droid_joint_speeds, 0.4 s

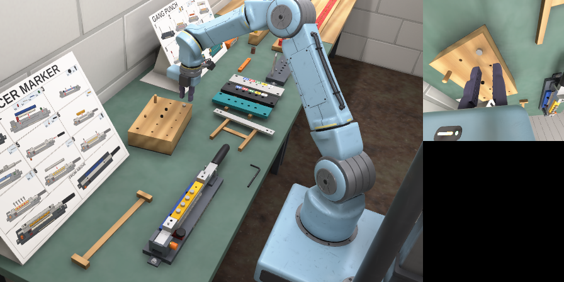R joints 35 40 23 90 -35 64 -109, 584 -192 969, 0 1 -100, -100 8 0, 21. Torso joints 518. Base. Camera 85 862 1717, 28 -73 -62, -90 -42 9

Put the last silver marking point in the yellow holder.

[0.01, 0.09, -0.03, -0.17, -0.03, 0.08, -0.08, 0.71, 0.000, 0.000, 0.000, 0.000]
